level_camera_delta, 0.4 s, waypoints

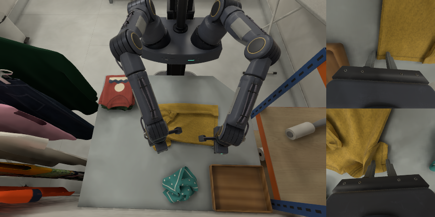R -31 799 185, 1 100 0, 34 0 -94, 30. L 233 800 186, 1 100 9, 9 -9 99, 30. Base. Camera 817, -2 91 42, 100 2 0

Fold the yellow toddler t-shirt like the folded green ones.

R500506500500500500500 L500506501501500501500 B500500500
